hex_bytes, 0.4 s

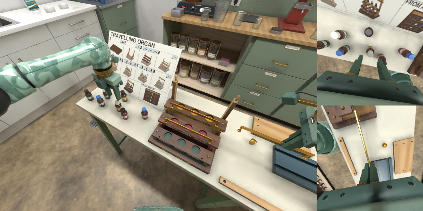R 373 347 146, 1 100 0, 50 -1 86, 3. L -204 409 404, 0 100 0, 88 0 -48, 42. Base. Head 0 50. Camera 519, 0 76 64, 100 0 0

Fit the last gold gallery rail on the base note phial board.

C1A61B6DC7FF80D7E9FFF8008008008008008009E0800800800800800
